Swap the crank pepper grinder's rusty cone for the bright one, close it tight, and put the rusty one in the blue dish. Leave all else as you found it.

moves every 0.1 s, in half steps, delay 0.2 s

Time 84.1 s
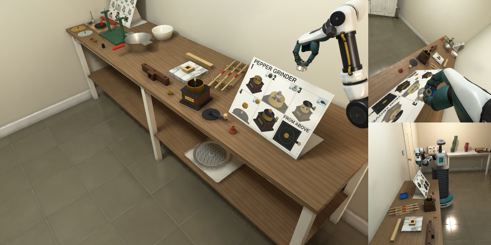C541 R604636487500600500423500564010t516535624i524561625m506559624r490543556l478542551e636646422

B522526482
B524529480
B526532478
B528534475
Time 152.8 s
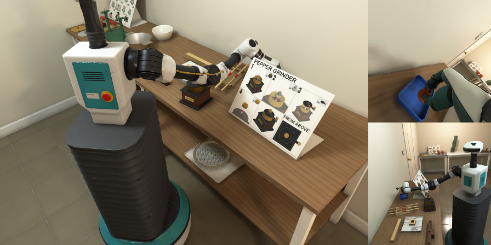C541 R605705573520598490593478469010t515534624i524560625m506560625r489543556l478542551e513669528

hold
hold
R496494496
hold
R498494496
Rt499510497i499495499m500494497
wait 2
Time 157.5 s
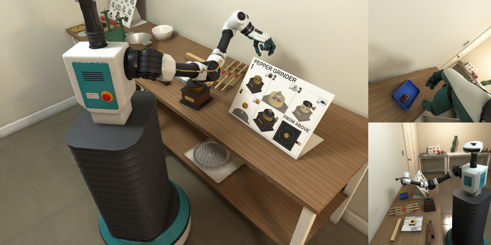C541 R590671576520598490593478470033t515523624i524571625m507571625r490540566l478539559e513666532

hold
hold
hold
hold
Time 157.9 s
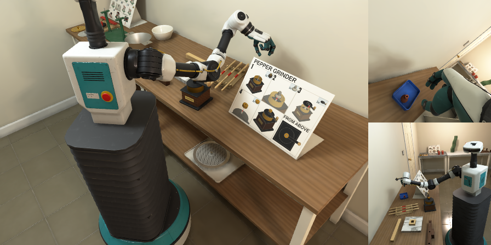C541 R590671576520598490593478470033t515523624i524571625m507571625r490540566l478539559e513666532

hold
hold
hold
hold
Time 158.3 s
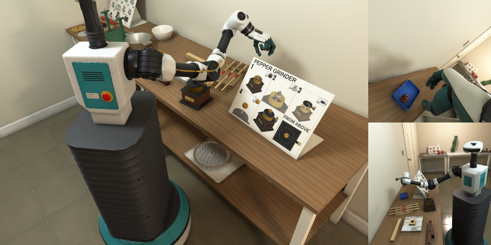C541 R590671576520598490593478470033t515523624i524571625m507571625r490540566l478539559e513666532

done
